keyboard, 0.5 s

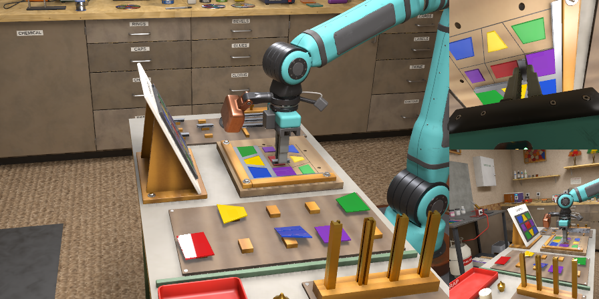R 140 542 1170, 0 100 0, 20 0 -98, 11. Camera 571, 1 41 91, 100 -1 0

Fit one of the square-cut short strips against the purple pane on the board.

> a4 f7 s1 z15
